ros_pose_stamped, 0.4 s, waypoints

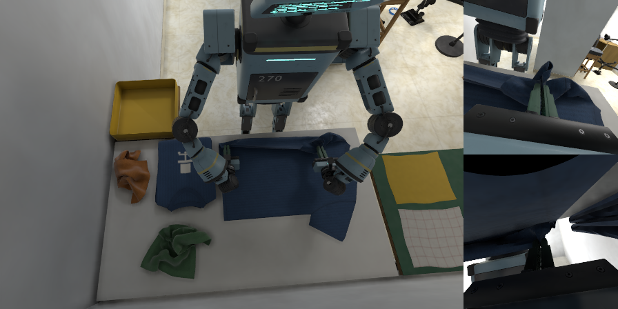R 255 -234 66, -95 -1 -31, 1 -100 0, 4. L 289 220 94, -95 -1 -31, -1 100 0, 4. Base. Camera 685 -235 1114, -35 2 -94, 4 100 1
right_pose: {position: {x: 0.2554, y: -0.2343, z: 0.0663}, orientation: {x: 0.810, y: 0.002, z: -0.586, w: 0.004}}
right_gripper: {position: 0.0039}
left_pose: {position: {x: 0.2894, y: 0.2201, z: 0.0936}, orientation: {x: 0.004, y: -0.810, z: 0.003, w: 0.586}}
left_gripper: {position: 0.0044}
base: {forward: 0.0000, left: 0.0000, turn_left: 0.000}

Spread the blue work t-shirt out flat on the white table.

right_pose: {position: {x: 0.2706, y: -0.2348, z: 0.0616}, orientation: {x: 0.816, y: 0.004, z: -0.577, w: 0.001}}
right_gripper: {position: 0.0052}
left_pose: {position: {x: 0.3198, y: 0.2192, z: 0.0842}, orientation: {x: 0.001, y: -0.816, z: 0.000, w: 0.578}}
left_gripper: {position: 0.0058}
base: {forward: -0.0001, left: 0.0000, turn_left: 0.000}
